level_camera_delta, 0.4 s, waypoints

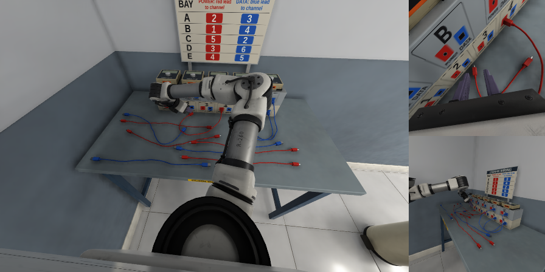R -90 471 589, 41 76 51, 73 6 -68, 31. Base. Head 5 50. Camera 544, 0 76 64, 100 0 0

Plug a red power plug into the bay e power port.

R509534528501493503500 B500500500
